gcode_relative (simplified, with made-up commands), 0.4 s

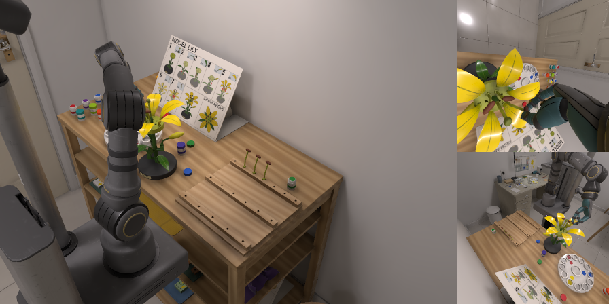R 373 356 301, 71 -22 -67, -22 84 -50, 0, tips 19 35 104, 19 52 106, 5 28 64. Base. Camera -238 -669 1022, 54 55 -64, 71 -70 0

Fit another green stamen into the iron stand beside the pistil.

G91 G1 X-1.0 Y-4.7 Z-3.6 A4.8 B1.1 C2.4 S0.0
